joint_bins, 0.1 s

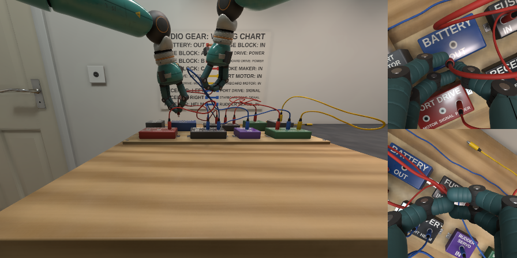R joints 128 46 -86 68 95 -72 106, 692 -66 161, 40 13 -91, 56 -82 12, 0, tips 0 -7 129, 12 3 130, -12 3 131. L joints 122 47 -86 74 -84 68 -64, 664 58 97, 31 -18 -94, -48 -88 1, 0, tips 0 7 144, 12 -12 147, -12 -2 144. Torso joints 397. Base. Head 0 13. Camera 191 0 125, 98 0 -22, 0 -100 0

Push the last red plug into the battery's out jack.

128 128 128 128 128 128 128 0 128 128 128 128 128 128 128 128 128 128 128 128 128 128 128 128 0 128 128 128 128 128 128 128 128 128 128 128 128 128 128 128
